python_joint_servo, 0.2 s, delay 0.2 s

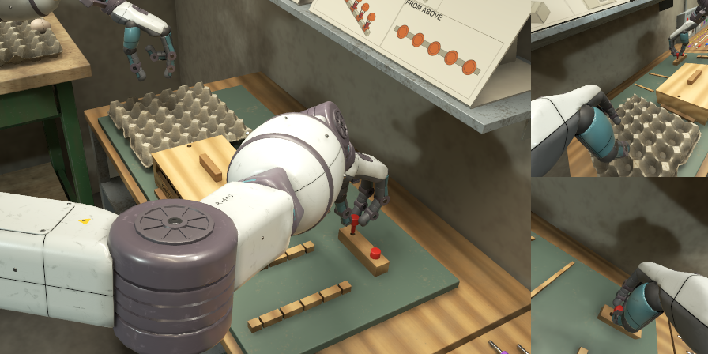R joints 118 49 -100 87 59 -54 57, 899 -304 96, 0 0 -100, 99 -10 0, 8, tips 21 42 153, 30 71 155, 6 69 154. L joints 92 62 -59 99 86 -57 7, 782 294 174, -4 -22 -98, -89 46 -7, 24, tips 21 -27 153, 22 -89 155, 8 -55 92. Torso joints 418. Base. Camera 258 -919 801, 47 66 -58, 83 -56 2
right.servo_j([2.053, 0.856, -1.753, 1.516, 1.024, -0.946, 0.988])
right.gripper.move(0.008)
right.move_thumb(0.021, 0.042, 0.153)
right.move_index(0.030, 0.071, 0.155)
right.move_middle(0.006, 0.069, 0.154)
left.servo_j([1.598, 1.080, -1.024, 1.723, 1.501, -0.991, 0.129])
left.gripper.move(0.024)
left.move_thumb(0.021, -0.027, 0.153)
left.move_index(0.022, -0.089, 0.155)
left.move_middle(0.008, -0.055, 0.092)
torso.move(0.418)
base.move(0.000, 0.000, 0.000)

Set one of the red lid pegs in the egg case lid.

right.servo_j([2.146, 0.886, -1.748, 1.657, 1.049, -1.064, 1.044])
right.gripper.move(0.000)
right.move_thumb(0.023, 0.051, 0.151)
right.move_index(0.029, 0.064, 0.153)
right.move_middle(0.006, 0.067, 0.153)
left.servo_j([1.599, 1.081, -1.024, 1.724, 1.500, -0.992, 0.130])
left.move_middle(0.008, -0.054, 0.092)
